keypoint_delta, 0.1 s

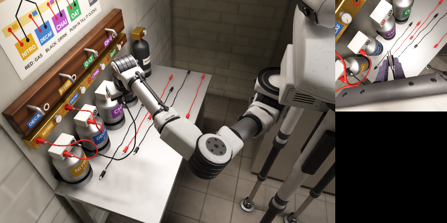R -195 656 689, -22 92 33, 85 1 53, 17. Base. Camera 987, -3 73 69, 100 4 0

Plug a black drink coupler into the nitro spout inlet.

R484467518501500496469500483 B500500500
